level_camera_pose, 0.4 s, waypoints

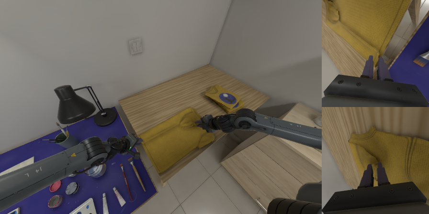R 251 618 376, -32 81 50, 44 59 -68, 16. L -128 616 250, 37 81 46, -59 58 -56, 16. Base. Head -30 50. Camera 671, 0 77 64, 100 0 0
R563655344468581550544559432016 L468654313537581546441558444016 B500500500 E500500

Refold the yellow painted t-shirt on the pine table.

R567644340480589541550546426036 L474643309524591533470539413036
